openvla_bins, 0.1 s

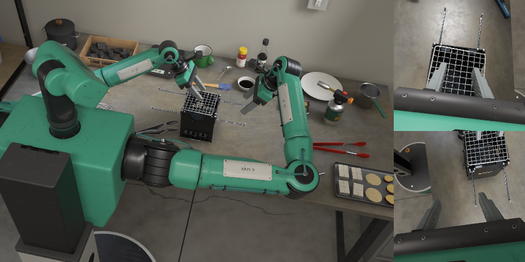R 174 -99 1518, -55 49 67, 18 -72 67, 70. L 14 -150 1658, 56 66 50, -23 71 -67, 47. Camera 1328, 7 -67 -74

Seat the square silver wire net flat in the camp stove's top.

128 128 128 128 128 128 161 128 132 133 128 128 128 108
